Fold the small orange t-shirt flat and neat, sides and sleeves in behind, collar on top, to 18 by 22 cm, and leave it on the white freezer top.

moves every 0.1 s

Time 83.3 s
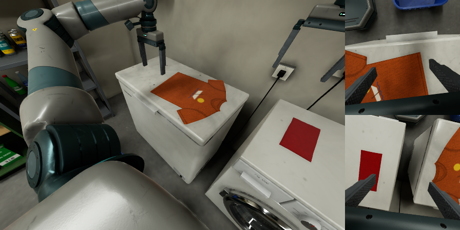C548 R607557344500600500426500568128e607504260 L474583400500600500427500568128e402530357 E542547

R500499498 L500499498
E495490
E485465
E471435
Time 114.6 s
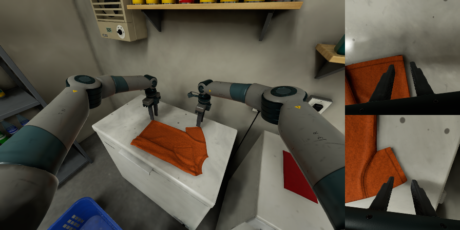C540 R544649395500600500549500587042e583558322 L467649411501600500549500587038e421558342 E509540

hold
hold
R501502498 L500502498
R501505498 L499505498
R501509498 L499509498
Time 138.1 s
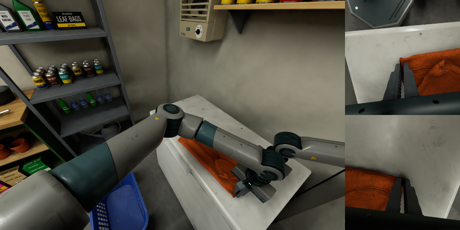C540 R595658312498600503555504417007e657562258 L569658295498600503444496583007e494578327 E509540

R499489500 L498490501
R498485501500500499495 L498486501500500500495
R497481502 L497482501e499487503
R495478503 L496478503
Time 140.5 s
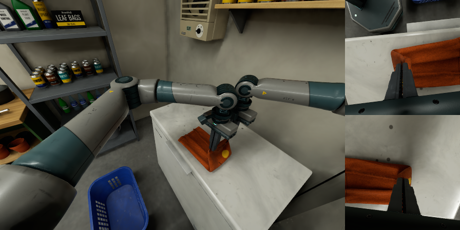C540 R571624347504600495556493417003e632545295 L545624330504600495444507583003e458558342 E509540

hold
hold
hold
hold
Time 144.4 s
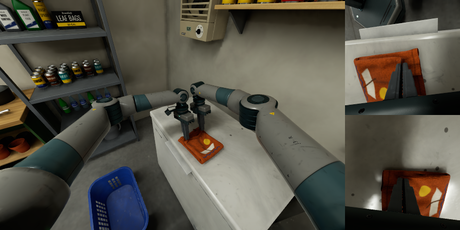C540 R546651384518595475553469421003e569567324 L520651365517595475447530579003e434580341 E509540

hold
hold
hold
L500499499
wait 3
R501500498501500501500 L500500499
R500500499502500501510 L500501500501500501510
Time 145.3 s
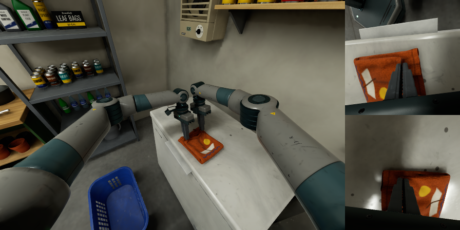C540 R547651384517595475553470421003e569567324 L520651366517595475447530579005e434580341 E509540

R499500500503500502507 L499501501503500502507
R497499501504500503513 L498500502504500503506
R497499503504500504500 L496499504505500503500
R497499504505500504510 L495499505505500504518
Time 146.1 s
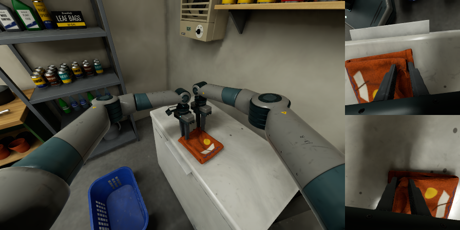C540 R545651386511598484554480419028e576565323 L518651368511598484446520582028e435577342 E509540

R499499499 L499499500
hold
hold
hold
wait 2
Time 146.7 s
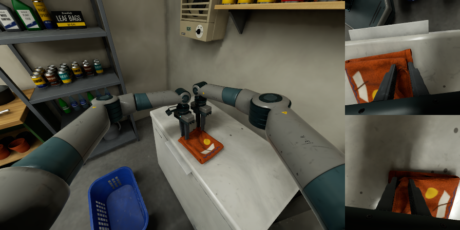C540 R545651386511598484555481419028e577565323 L518651369511598484446519582028e435577342 E509540

R499499499500500500505 L500499499500500500505
R497499502502500501500 L498499503502500501500
R494499506504500502505 L495499507503500503505
R492499510506500504500 L492498511505500504500
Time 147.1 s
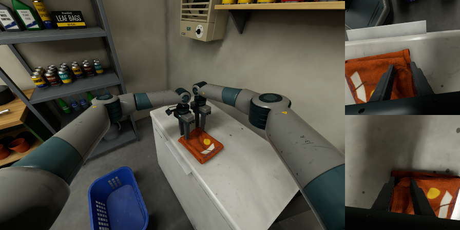C540 R544651387510598486555482418038e577565323 L518651370510598486446517582038e435577342 E509540

R490498512507500505500 L491498513507500505500
R490498513507500505500 L490498514508500505500
R490497513507500505500 L490498514508500505500
R491496513507500505500 L490496513507499504500
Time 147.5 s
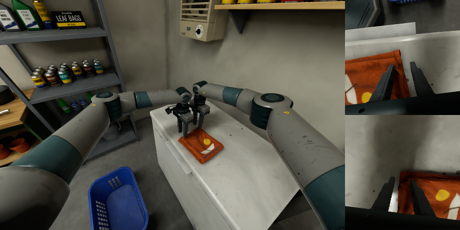C540 R540651393504600494556492417038e578565323 L514651375504600494445507583038e435574342 E509540

R492493511506500504500 L491493512506499504500
R493487509505500503500 L493487509505500503500e502488502
R495481506504500502500 L495481507e502486502
R497473503 L497473503502500502500e502482502
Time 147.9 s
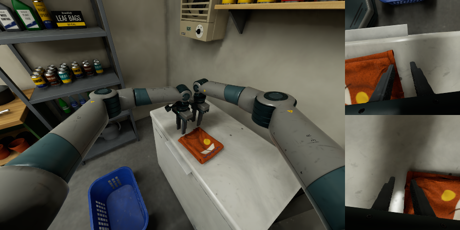C540 R538647396501600499556499417038e579564323 L512647378501600499444501583038e435571343 E509540

R499467500 L499467500501500501500e502482502
R501464497 L501465497e503483502
R502467495 L502467495e501485501
R502476495 L502477496e503489501
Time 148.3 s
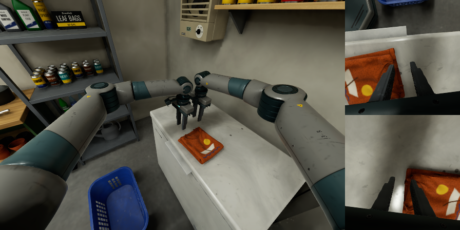C540 R538637396501600500556500417038e581557323 L512637378500600500444500583038e434565343 E509540

hold
hold
hold
hold
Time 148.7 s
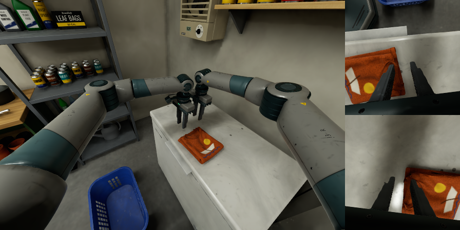C540 R538635395501600500556500417038e582555322 L513635378500600500444500583038e434563343 E509540

hold
R503495495500500501504 L499497498500500500504
R507490492500500501512 L497494498500500500511
R513484486 L495490498
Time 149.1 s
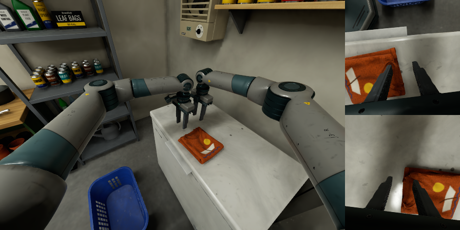C540 R540633394500600500556500417050e584555322 L512634378500600500444500583049e434562343 E509540

R517480480500500500512 L493487498500500500512
R522477471e536482488 L490484497
R527474465500500500513e544480483 L488482496500500500514
R532475457e551480478 L485480494
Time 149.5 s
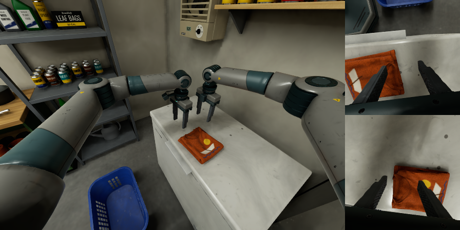C540 R547626385500600501556500417075e596549318 L509629377500600500444500583075e431560343 E509540

R535476452500500500514e553481474 L483479493500500500513
R537479448 L482479491
R537481446499500500514 L481480490500500500514
R537483445 L480481489
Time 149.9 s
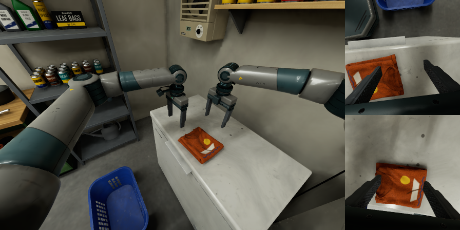C540 R558619369500600501556501417103e614542308 L503622375500600500444500583102e424557343 E509540

R537485444499500500513 L479483488500500500514
R537487444 L478484487
R537489444499500500512 L478485486500500500512
R536490443 L478486485
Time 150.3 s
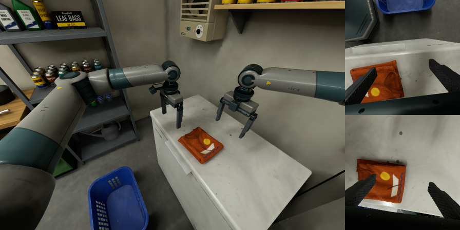C540 R570615351500600501556501417128e631540295 L496617371501600501444500583128e417554341 E509540

R536491443 L478488484
R536493443 L477489483
R536494443e537501451 L478490483
R534494445e533500451 L478491483
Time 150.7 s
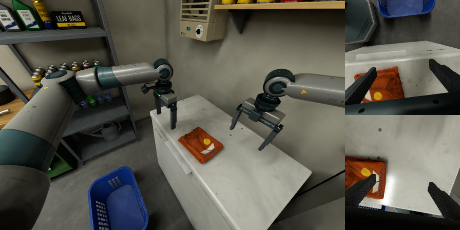C540 R581613336500600501556501417128e645540279 L490614367500600501445500583128e409553339 E509540

R531495448 L480493484
R527496455 L482494486e483496494
R523498462 L485495488e487495495
R518498471 L488496491
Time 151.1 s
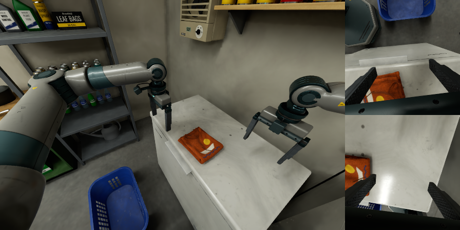C540 R591613319500600501556501417128e654541264 L484613362500600501445500583128e402551338 E509540

R513499478 L491498493
R507498486 L494498495
hold
hold
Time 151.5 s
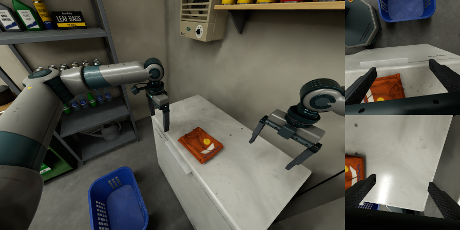C540 R594612315500600500556500417128e657542257 L482612361500600500445500583128e400551337 E509540

hold
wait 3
R498499500
hold
hold
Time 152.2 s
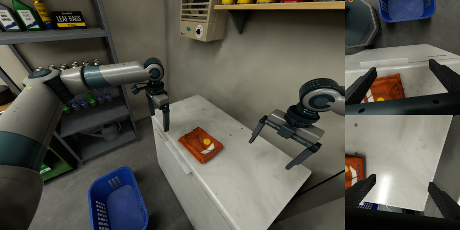C540 R594612315500600500556500417128e657542258 L482612361500600500445500583128e400551337 E509540

hold
hold
hold
hold
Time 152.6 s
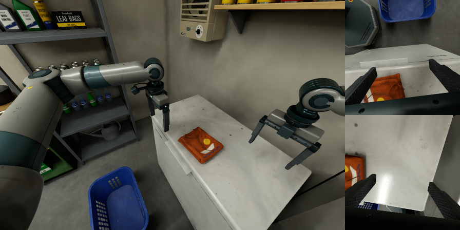C540 R594612315500600500556500417128e656542258 L482612361500600500445500583128e400551337 E509540

hold
hold
hold
hold
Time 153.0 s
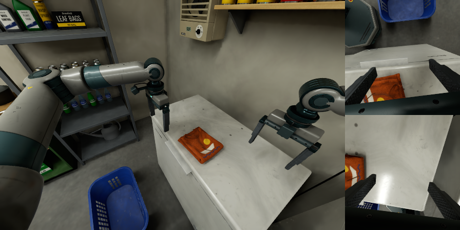C540 R594612315500600500556500417128e656542258 L482612361500600500445500583128e400551337 E509540

done
